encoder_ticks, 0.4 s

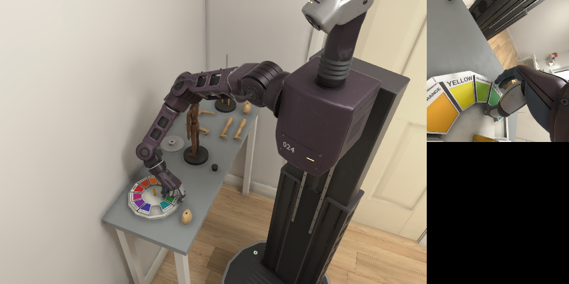R joints -7 66 -36 70 125 -62 -157, 243 -382 27, 27 14 -95, -37 93 3, 51, tips 13 7 105, 20 71 105, 5 70 106, -9 35 50, -18 33 46. Torso joints 824. Base. Camera 708 252 1042, -53 -49 -69, -68 73 0
1966,2802,1643,2842,3472,1342,267,51,13,7,105,20,71,105,5,70,106,-9,35,50,-18,33,46,824,0,0,2048

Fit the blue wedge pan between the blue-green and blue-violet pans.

1973,2820,1635,2870,3454,1342,295,49,13,9,105,20,71,105,5,70,106,-9,35,53,-18,32,48,824,0,0,2048
